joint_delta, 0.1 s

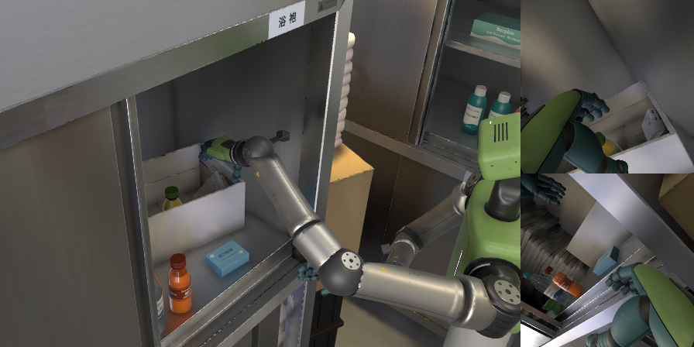R joints 28 15 -72 122 -45 -70 153, 456 106 1065, 58 81 -3, 81 -58 0, 77, tips 15 1 124, 21 93 125, 4 93 125, -13 93 122, -28 95 107. L joints 106 20 -81 60 89 -52 14, 738 20 1310, 25 -27 -93, -81 47 -36, 77, tips 15 -1 124, 21 -93 125, 4 -93 125, -13 -93 122, -28 -95 107. Camera 312 1169 2151, 22 -79 -58, -95 -30 3

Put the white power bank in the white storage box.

R500499500500499500500500t501500500i500500500m500500500r500500500l499500500 L536588465653453488637499t500500500i500500500m500500500r500500500l500500500
